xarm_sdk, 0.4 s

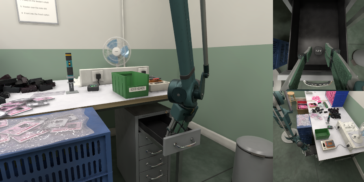R 781 483 43, 0 41 -91, 100 0 0, 56. Camera 246 -167 467, 42 88 -22, 90 -44 -2
arm.set_servo_cartesian([780.5, 482.7, 43.2, 179.9, -24.0, 89.8])
arm.set_gripper_position(289)

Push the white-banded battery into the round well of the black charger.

arm.set_servo_cartesian([780.7, 483.6, 40.4, 179.9, -23.9, 89.8])
